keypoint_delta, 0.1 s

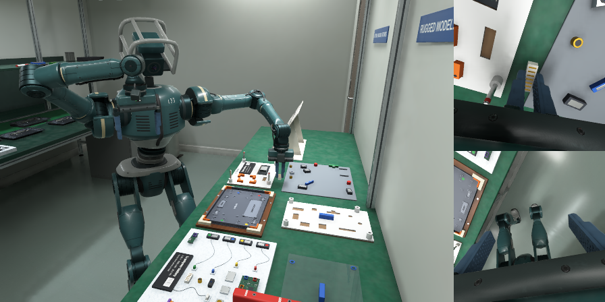R -278 271 978, 0 100 0, -88 0 -48, 110. L 244 570 1346, 1 100 -1, 99 -1 -14, 13. Base. Camera 616, 0 32 95, 100 0 0

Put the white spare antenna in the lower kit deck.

L460501522485499501511499501 B500500500
